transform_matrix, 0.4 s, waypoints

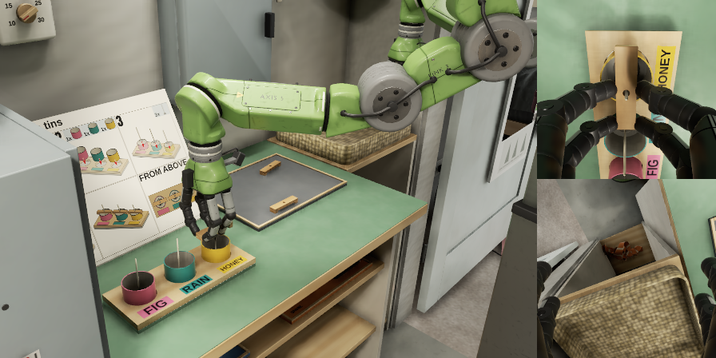R 426 -151 209, 0 0 -100, 20 98 0, 126, tips 18 -74 147, 18 74 147, -18 74 147, -18 -74 147. L 320 488 86, -1 1 -100, -99 -15 1, 14, tips 18 14 147, 18 -16 146, -18 -15 146, -18 15 146. Base. Camera -443 909 624, 72 -53 -45, -59 -81 1
right matrix: -0.980 0.198 0.002 0.426 0.198 0.980 -0.002 -0.151 -0.002 -0.001 -1.000 0.209; gripper: 0.126; thumb: 0.018 -0.074 0.147; index: 0.018 0.074 0.147; middle: -0.018 0.074 0.147; ring: -0.018 -0.074 0.147
left matrix: 0.153 -0.988 -0.007 0.320 -0.988 -0.153 0.006 0.488 -0.007 0.005 -1.000 0.086; gripper: 0.014; thumb: 0.018 0.014 0.147; index: 0.018 -0.016 0.146; middle: -0.018 -0.015 0.146; ring: -0.018 0.015 0.146
base: 0.000 0.000 0.000

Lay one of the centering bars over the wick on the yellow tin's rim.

left matrix: 0.153 -0.988 -0.006 0.320 -0.988 -0.153 0.008 0.488 -0.008 0.005 -1.000 0.062; gripper: 0.000; thumb: 0.018 0.012 0.146; index: 0.018 -0.012 0.146; middle: -0.018 -0.012 0.146; ring: -0.018 0.012 0.145
